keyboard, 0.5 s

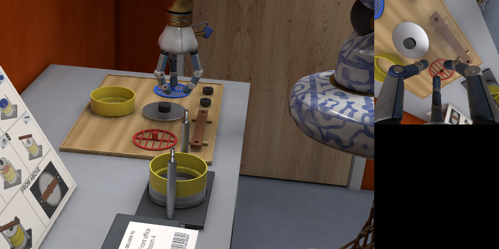R -1 539 1312, 0 100 0, 20 0 -98, 35, tips 0 -27 147, 21 12 147, -21 12 147. Base. Camera 1459, 2 44 90, 100 -5 0

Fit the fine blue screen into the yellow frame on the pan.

> a5 f20 w116 q19 x4 thumb 0 1 -1 index 1 1 0 middle -1 1 0
